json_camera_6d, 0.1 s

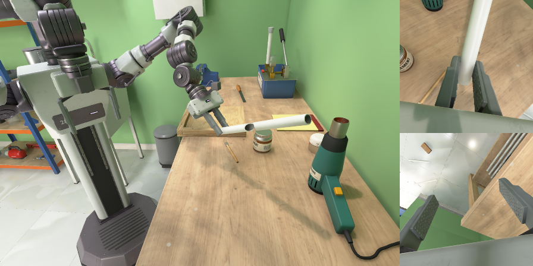R -280 -32 571, 7 85 52, 79 -36 49, 104. L 79 0 672, 54 82 -17, -79 43 -44, 21. Camera 495, -7 -85 -52
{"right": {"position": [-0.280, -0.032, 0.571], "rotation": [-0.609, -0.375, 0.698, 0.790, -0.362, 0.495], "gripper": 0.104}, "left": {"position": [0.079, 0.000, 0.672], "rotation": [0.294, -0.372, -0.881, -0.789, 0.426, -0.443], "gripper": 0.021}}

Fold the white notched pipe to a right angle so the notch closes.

{"right": {"position": [-0.280, -0.032, 0.570], "rotation": [-0.609, -0.375, 0.699, 0.790, -0.363, 0.494], "gripper": 0.104}, "left": {"position": [0.120, -0.015, 0.657], "rotation": [0.304, -0.497, -0.813, -0.700, 0.462, -0.545], "gripper": 0.000}}
